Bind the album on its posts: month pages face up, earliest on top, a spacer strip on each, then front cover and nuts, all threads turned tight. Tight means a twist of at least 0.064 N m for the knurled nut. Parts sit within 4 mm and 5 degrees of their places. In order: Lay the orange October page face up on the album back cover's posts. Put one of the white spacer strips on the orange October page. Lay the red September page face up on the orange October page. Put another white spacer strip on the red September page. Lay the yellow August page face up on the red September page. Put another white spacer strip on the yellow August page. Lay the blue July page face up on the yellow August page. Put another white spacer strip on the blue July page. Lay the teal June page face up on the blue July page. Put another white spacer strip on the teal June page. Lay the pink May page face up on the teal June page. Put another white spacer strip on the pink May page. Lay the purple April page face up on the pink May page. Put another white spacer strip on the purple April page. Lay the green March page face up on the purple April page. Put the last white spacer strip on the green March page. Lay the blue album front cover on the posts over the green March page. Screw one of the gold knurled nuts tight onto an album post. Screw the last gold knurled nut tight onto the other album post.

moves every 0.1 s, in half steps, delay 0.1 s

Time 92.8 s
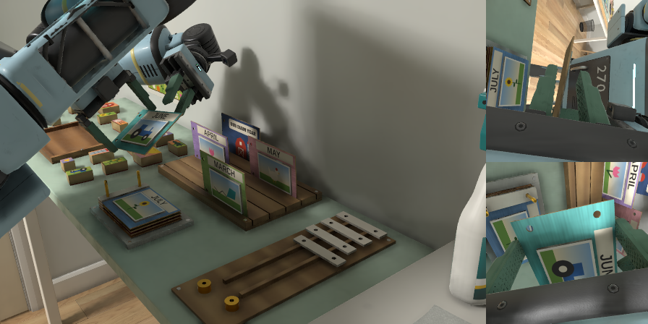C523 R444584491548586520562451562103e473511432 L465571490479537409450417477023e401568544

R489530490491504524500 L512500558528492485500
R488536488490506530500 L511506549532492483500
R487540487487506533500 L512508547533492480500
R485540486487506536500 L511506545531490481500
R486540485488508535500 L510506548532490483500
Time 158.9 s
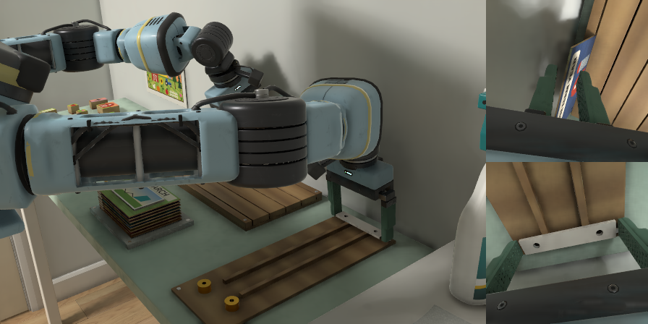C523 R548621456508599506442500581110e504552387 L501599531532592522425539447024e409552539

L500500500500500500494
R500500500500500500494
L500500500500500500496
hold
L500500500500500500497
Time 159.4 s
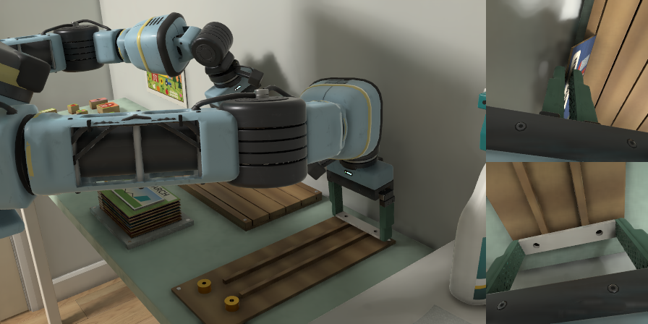C523 R548621456508599506442500581103e504552387 L501599531532592522425539447007e409552539

hold
hold
hold
R500498500
R500486500e500486500
R495472499500502500500
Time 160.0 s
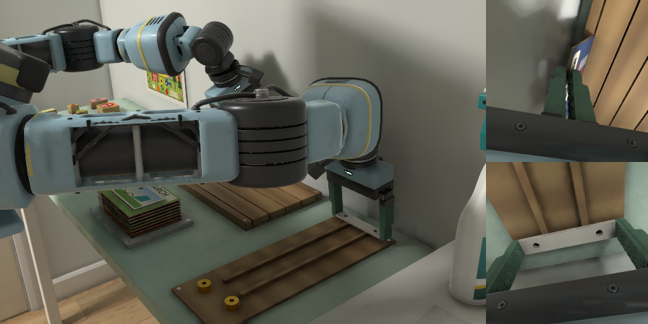C523 R548621456508599506442500581103e504552387 L501599531531592522425538447005e410552539

R470462490498510501500 L503494501
R442462477499518503500 L500484500
R419468467500524504500 L496468498e494478506
R404480460499530505500 L489456493
R396486460497532507500 L474444480
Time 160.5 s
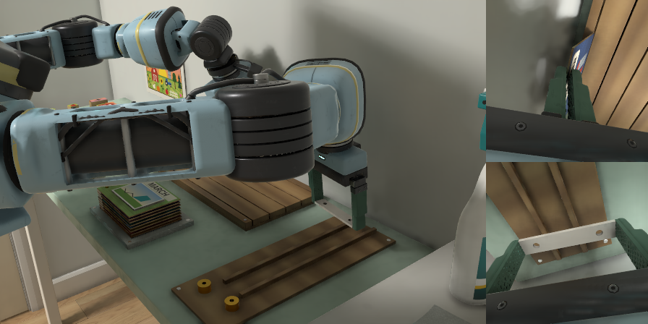C523 R534612450508600505455499589103e505545377 L500594530531592522425538447001e409549539

R395486461498532508500e494484448 L457438467497500499497
R395486461500532507500e493484453 L456440461486496504500
R395486461499534505500e493486457 L464444459474494511500
R395488472499534505500e496492474 L475454459468494512500
R396490486497536507500 L485464463466494513500
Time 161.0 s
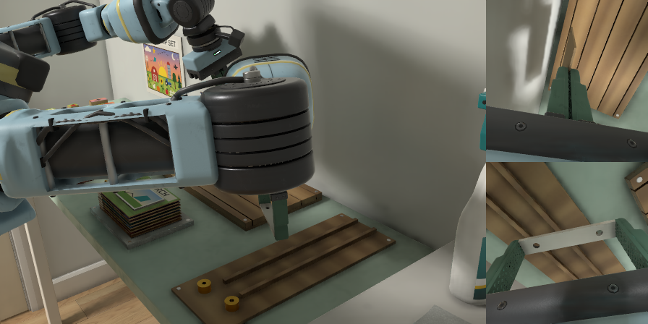C523 R505608440504600502485499599103e503541363 L490579521527596511425528441001e405542543

R400488504498538504500 L488470468466494513500
R405490520499538503500e504484542 L490472468465494512500
R409492536498538501500e506482564 L491472470465492512500e501500495
R415494549498538501500 L491470470466492513500
R422498561499536498500e500488598 L490470468464494514500
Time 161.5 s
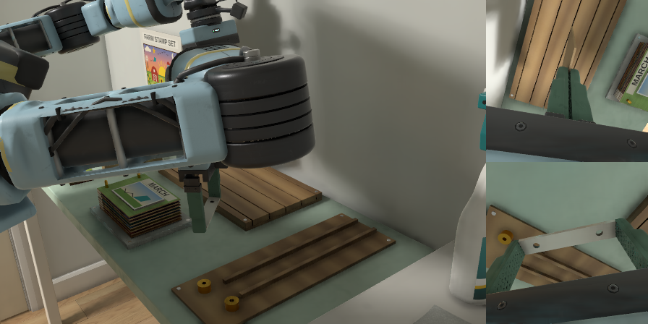C523 R479605444503600499520501598103e503538371 L487570512516597480427498431001e407541541

R428496571499538498500e491484610 L492466467465494512500
R429496576499538498500e481484616 L491468470465492512500
R427496577498538497500 L490470471468494512500
R427496577500538496500 L493476476476496510500
R429496576501536497500 L497482483483496506500
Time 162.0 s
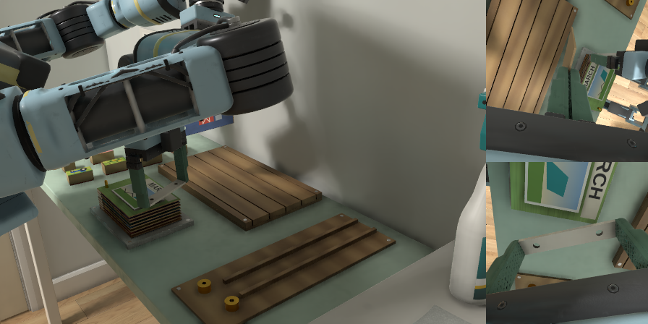C523 R459604464505600495553502585103e500534401 L484561503507587451433468433001e410543539

R429496576499536498500 L498492492
R430496577498538497500e444492597
R435502574500534496500
R440506567501528497500 L500500500
R458512546500518500500
